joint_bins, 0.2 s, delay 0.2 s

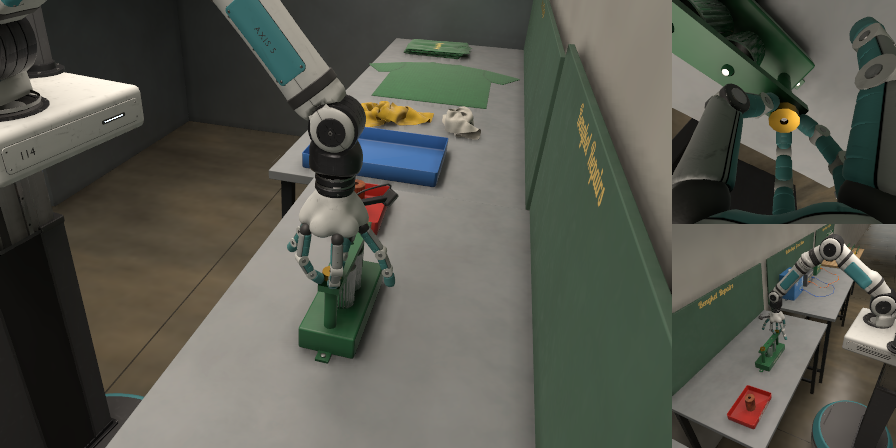R joints -10 45 95 0 40 105, 619 94 155, 0 0 -100, -9 -100 0, 27, tips 0 -22 146, 89 -29 145, 12 18 147, -13 17 147, -95 -31 143. Torso joints 855. Base. Camera 909 -592 676, -33 80 -50, 92 40 3

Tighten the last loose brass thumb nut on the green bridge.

128 128 128 127 128 51 49 128 127 128 129 128 128 129 129 128 127 129 128 128 128 128 128 128 128 128
